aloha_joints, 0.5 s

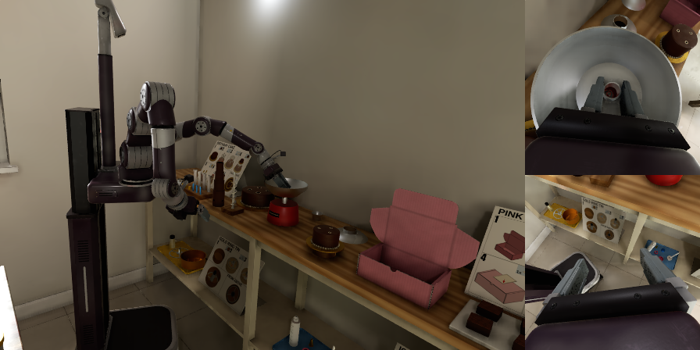R joints 72 35 12 127 53 52 -3, 259 -339 118, 47 58 -67, 84 -54 11, 94. L joints -24 72 -11 55 -147 -22 -42, 698 -147 164, 54 -46 -70, -64 -76 1, 31. Torso joints 738. Base. Camera 128 -1441 543, 32 92 -23, 95 -31 7
[-0.421, 1.262, -0.188, 0.968, -2.567, -0.382, -0.734, 0.33, 1.249, 0.612, 0.206, 2.221, 0.929, 0.900, -0.048, 1.00, 0.738, 0.000, 0.000, 0.000]

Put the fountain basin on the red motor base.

[-0.417, 1.271, -0.175, 0.973, -2.521, -0.360, -0.785, 0.00, 1.250, 0.612, 0.206, 2.221, 0.928, 0.900, -0.048, 1.00, 0.738, 0.000, 0.000, 0.000]
